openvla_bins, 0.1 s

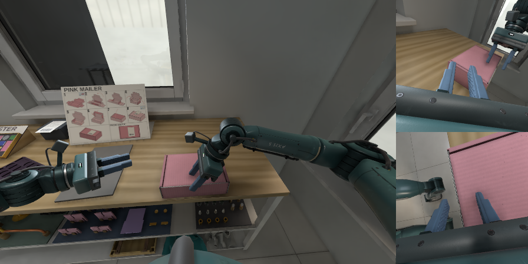R -16 156 434, -50 76 43, -7 -52 85, 50. L -227 90 418, 81 -18 57, 57 47 -67, 24. Base. Camera 1204, 0 -82 -58

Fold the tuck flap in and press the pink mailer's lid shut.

128 127 128 128 128 128 116 128 128 128 128 128 128 55 128 128 128
